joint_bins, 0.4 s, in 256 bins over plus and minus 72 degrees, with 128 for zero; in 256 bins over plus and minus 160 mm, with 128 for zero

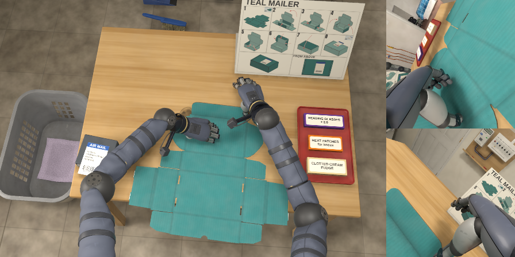R joints 53 16 -40 66 32 -50 11, 754 -112 852, 28 10 -95, 91 30 30, 96, tips 15 -13 123, 21 106 124, 4 106 126, -13 107 122, -28 105 102. L joints 70 16 -87 51 114 -50 -89, 646 20 758, 29 -9 -95, 20 98 -3, 67, tips 12 -8 124, 20 -88 125, 4 -91 125, -12 -93 122, -28 -94 107. Torso joints 627. Base. Camera 95 11 2124, 39 3 -92, 5 -100 -1

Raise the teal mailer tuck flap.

106 146 128 173 127 127 137 192 128 142 129 128 115 130 128 118 128 128 118 128 128 121 132 133 136 125 146 125 130 143 204 128 131 128 127 125 128 128 126 128 128 127 128 128 127 128 128 128 128 128
